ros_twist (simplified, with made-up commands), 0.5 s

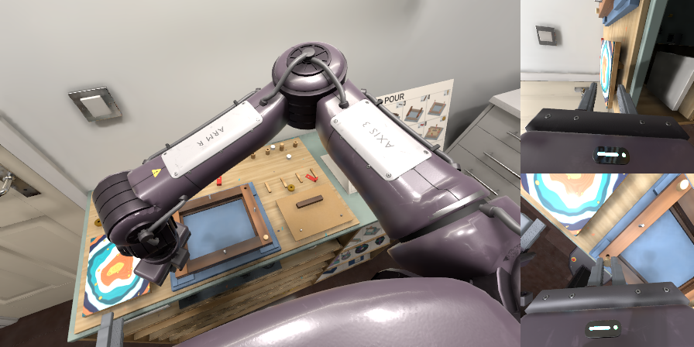R 338 110 105, 9 10 -99, 77 -64 0, 12. L 277 265 51, 99 1 -16, -16 0 -99, 36. Base. Camera 125 -24 633, 58 -22 -78, -35 -94 0

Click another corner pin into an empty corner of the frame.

right_twist: {linear: {x: 0.001, y: -0.003, z: -0.036}, angular: {x: -0.02, y: 0.01, z: 0.00}}
right_gripper: {position: 0.000}
left_twist: {linear: {x: -0.001, y: 0.001, z: 0.000}, angular: {x: 0.00, y: 0.00, z: 0.00}}
left_gripper: {position: 0.036}
cmd_vel: {linear: {x: 0.000, y: 0.000}, angular: {z: 0.000}}
